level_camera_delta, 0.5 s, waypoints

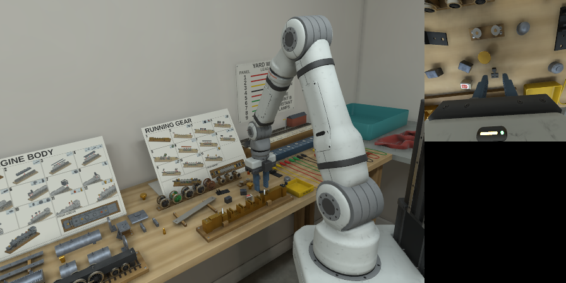R 144 515 926, 0 100 0, 86 0 51, 32. Base. Camera 1403, -3 33 94, 100 9 0

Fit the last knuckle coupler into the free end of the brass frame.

R499514499500498500500
